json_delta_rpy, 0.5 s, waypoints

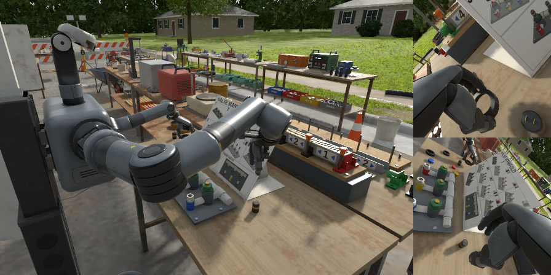R 520 -361 248, -1 0 -100, 54 84 0, 46, tips 17 16 124, 26 78 125, 6 78 125, -13 40 67. L 654 407 55, 0 -1 -100, -94 33 0, 51, tips 17 -12 123, 26 -79 125, 6 -79 125, -13 -40 61. Base. Camera -14 -903 665, 49 78 -39, 85 -53 0

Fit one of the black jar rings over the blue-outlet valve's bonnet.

{"right": {"position": {"x": -0.5, "y": -0.3, "z": 0.1}, "rotation": {"roll": -0.3, "pitch": 0.0, "yaw": 0.0}, "grip": 0.48, "thumb": {"thumb_x": 0.1, "thumb_y": 0.1, "thumb_z": 0.0}, "index": {"index_x": 0.4, "index_y": 0.0, "index_z": 0.0}, "middle": {"middle_x": 0.0, "middle_y": -0.1, "middle_z": 0.0}, "ring": {"ring_x": -0.1, "ring_y": 0.0, "ring_z": -0.2}}, "left": {"position": {"x": -54.8, "y": -89.3, "z": 56.6}, "rotation": {"roll": 0.3, "pitch": -0.2, "yaw": -0.5}, "grip": 0.39, "thumb": {"thumb_x": 2.1, "thumb_y": -26.6, "thumb_z": -4.9}, "index": {"index_x": -0.9, "index_y": 14.2, "index_z": -2.0}, "middle": {"middle_x": 0.0, "middle_y": 14.3, "middle_z": -3.2}, "ring": {"ring_x": 0.0, "ring_y": -0.5, "ring_z": -2.7}}}
